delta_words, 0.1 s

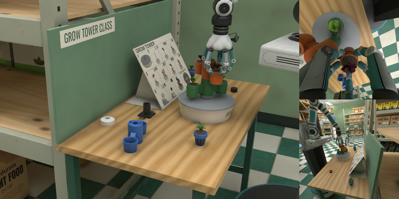R 281 434 1435, 0 100 0, -28 0 -96, 49, tips 0 -32 147, 30 -10 146, 19 26 146, -19 27 147, -31 -10 146. Base. Camera 655, 1 37 93, 100 -2 0

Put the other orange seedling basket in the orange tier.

R up 11 open 7t500495500i505499500m503504500r497504500l496498500 B500500500
